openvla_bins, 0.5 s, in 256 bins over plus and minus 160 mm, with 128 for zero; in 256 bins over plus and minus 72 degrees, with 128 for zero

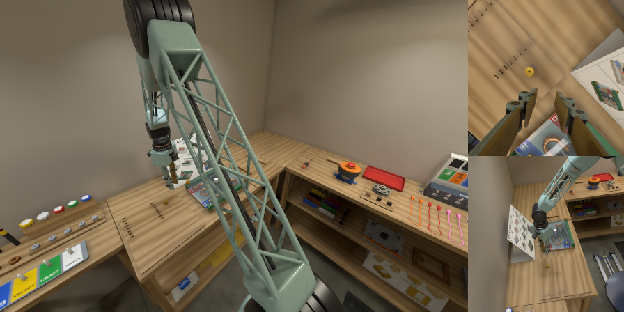R -354 157 935, 1 84 54, 14 -53 83, 40. Base. Camera 759, 0 -85 -53

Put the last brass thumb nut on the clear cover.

97 156 107 128 77 96 58 128 128 128
